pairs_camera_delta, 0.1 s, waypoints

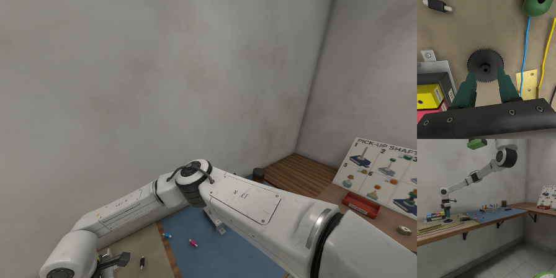R -313 476 401, 0 93 37, 65 28 -71, 39. Base. Camera 1528, 0 -93 -37

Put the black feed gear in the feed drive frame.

position x=+0 y=+22 z=+11 rotation rx=+0.0 ry=+0.3 rz=+0.4 | base forward=+0 left=+0 turn_left=+0.0
